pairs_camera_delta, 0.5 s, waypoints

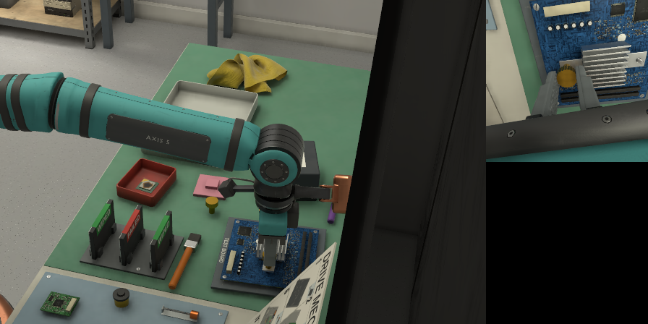R 49 167 1430, -4 80 60, 4 -60 80, 23. Camera 1056, 3 -80 -60

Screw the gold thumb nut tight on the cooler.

position x=+0 y=-1 z=+0 rotation rx=+0.5 ry=-12.8 rz=-9.6 grip=+10
